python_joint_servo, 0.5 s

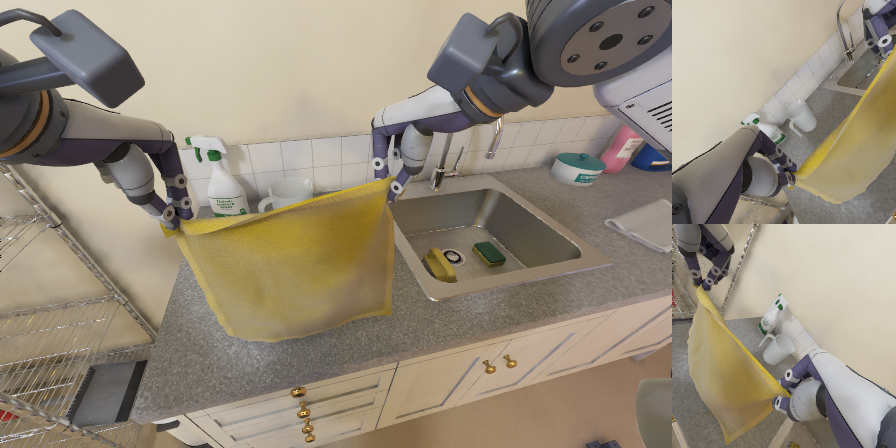R joints 110 55 -62 128 94 -90 51, 406 -144 332, 10 5 -99, 89 44 11, 0, tips 15 37 126, 25 49 125, 7 50 127, -10 43 56, -22 42 51. L joints 123 49 -74 129 92 -91 69, 402 117 333, 10 -3 -99, -96 24 -11, 0, tips 14 -37 126, 24 -50 126, 8 -51 127, -10 -43 56, -22 -42 51. Torso joints 694. Base. Head -11 39. Camera 132 -17 507, 76 -15 -63, -20 -98 0
right.servo_j([1.925, 0.961, -1.075, 2.227, 1.648, -1.566, 0.883])
right.gripper.move(0.000)
right.move_thumb(0.015, 0.037, 0.126)
right.move_index(0.025, 0.049, 0.125)
right.move_middle(0.007, 0.050, 0.127)
right.move_ring(-0.010, 0.043, 0.056)
right.move_little(-0.022, 0.042, 0.051)
left.servo_j([2.144, 0.847, -1.295, 2.244, 1.612, -1.594, 1.207])
left.gripper.move(0.000)
left.move_thumb(0.014, -0.037, 0.126)
left.move_index(0.024, -0.050, 0.126)
left.move_middle(0.008, -0.051, 0.127)
left.move_ring(-0.010, -0.043, 0.056)
left.move_little(-0.022, -0.042, 0.051)
torso.move(0.694)
base.move(0.000, 0.000, 0.000)
head.move(-0.201, 0.680)

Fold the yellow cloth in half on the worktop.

right.servo_j([1.771, 0.948, -1.203, 2.109, 1.442, -1.405, 0.749])
right.move_thumb(0.017, 0.058, 0.119)
right.move_index(0.021, 0.040, 0.122)
right.move_middle(0.006, 0.042, 0.122)
right.move_ring(-0.011, 0.042, 0.056)
right.move_little(-0.021, 0.041, 0.051)
left.servo_j([1.976, 0.855, -1.423, 2.141, 1.382, -1.438, 1.085])
left.move_thumb(0.017, -0.058, 0.119)
left.move_index(0.022, -0.042, 0.123)
left.move_middle(0.005, -0.040, 0.122)
left.move_little(-0.021, -0.041, 0.051)
